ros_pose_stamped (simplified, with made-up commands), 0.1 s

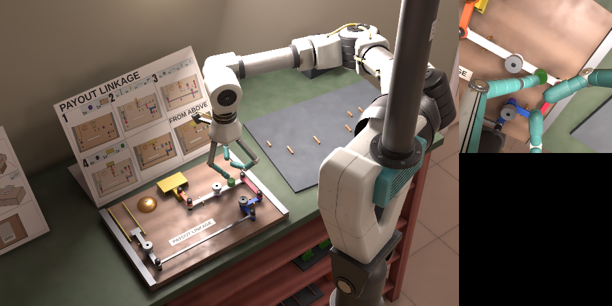R 482 -124 78, 0 1 -100, -29 -96 -1, 8, tips 0 0 200, 14 8 146, -13 8 146. Base. Camera -389 808 1395, 49 -53 -70, -76 -65 -4
pose: {position: {x: 0.4819, y: -0.1244, z: 0.0784}, orientation: {x: -0.989, y: 0.146, z: -0.002, w: 0.004}}
gripper: {position: 0.0085}
thumb: {thumb_x: 0.0000, thumb_y: -0.0004, thumb_z: 0.1995}
index: {index_x: 0.0137, index_y: 0.0081, index_z: 0.1464}
middle: {middle_x: -0.0134, middle_y: 0.0080, middle_z: 0.1457}
base: {forward: 0.0000, left: 0.0000, turn_left: 0.000}

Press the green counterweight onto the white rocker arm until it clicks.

pose: {position: {x: 0.4793, y: -0.1318, z: 0.0660}, orientation: {x: -0.989, y: 0.146, z: 0.000, w: 0.002}}
thumb: {thumb_x: 0.0000, thumb_y: 0.0003, thumb_z: 0.1997}
index: {index_x: 0.0137, index_y: 0.0082, index_z: 0.1463}
middle: {middle_x: -0.0137, middle_y: 0.0083, middle_z: 0.1463}
base: {forward: -0.0001, left: -0.0001, turn_left: 0.000}
